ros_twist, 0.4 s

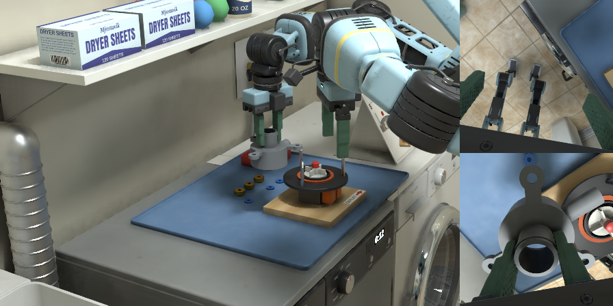R 511 -353 201, 1 0 -100, -86 -51 -1, 39. L 432 -20 306, 0 0 -100, 0 -100 0, 110. Base. Camera 735 1301 794, -8 -93 -35, -99 10 -5

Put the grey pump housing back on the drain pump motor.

right_twist: {linear: {x: -0.197, y: -0.020, z: 0.061}, angular: {x: 0.00, y: 0.00, z: 0.00}}
right_gripper: {position: 0.000}
left_twist: {linear: {x: 0.000, y: 0.000, z: 0.000}, angular: {x: 0.00, y: 0.00, z: 0.00}}
left_gripper: {position: 0.110}
cmd_vel: {linear: {x: 0.000, y: 0.000}, angular: {z: 0.000}}
